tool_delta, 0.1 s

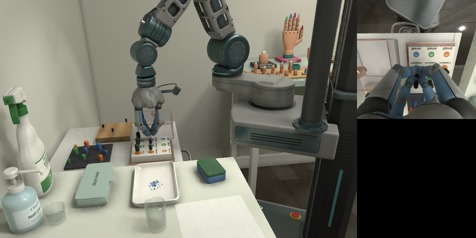R -112 415 874, 0 100 0, -64 0 -77, 5, tips 0 -10 158, 11 0 157, 0 14 158, -13 0 158. Base. Camera 485, -2 40 92, 100 4 0

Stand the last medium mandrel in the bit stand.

R500500504500500500495t499508496i491501495m498488494r514501492 B500500500
